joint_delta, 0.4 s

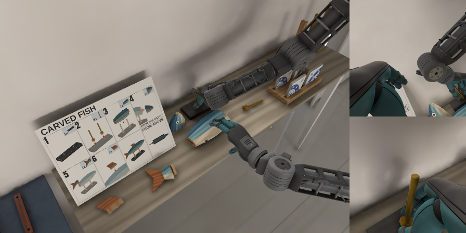R joints 23 4 -25 61 -28 -96 148, 556 -282 840, 38 -20 -90, -47 -88 0, 17, tips 15 32 124, 24 63 125, 6 64 124, -10 43 56. L joints 4 13 -19 92 89 -42 -79, 522 11 981, 36 -61 -71, -34 62 -71, 96, tips 15 12 123, 21 -106 124, 4 -106 125, -13 -107 122. Torso joints 504. Base. Camera 761 550 1716, -9 -66 -75, -99 12 0

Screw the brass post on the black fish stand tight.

R429590447636534595366510t500495500i500506500m500506500r500500500 L501500499501499500502500 B500500500
